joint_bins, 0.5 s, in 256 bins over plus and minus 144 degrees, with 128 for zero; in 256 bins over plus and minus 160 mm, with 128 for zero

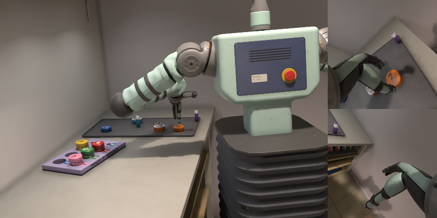R joints 52 51 -48 143 88 -135 132, 379 -137 163, -1 0 -100, 100 0 -1, 81, tips 13 -10 103, 18 89 104, 3 90 105. L joints 16 60 -27 132 54 -93 87, 406 268 61, 0 0 -100, -100 -6 0, 59, tips 13 -3 104, 20 -75 105, 5 -75 105. Torso joints 255. Base. Camera -1258 406 544, 97 -5 -25, -7 -99 -8

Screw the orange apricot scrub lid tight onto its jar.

128 128 128 128 128 128 128 255 128 128 128 128 128 128 128 128 128 126 126 126 124 122 133 125 188 128 128 128 128 128 128 128 128 128 128 128 128 128
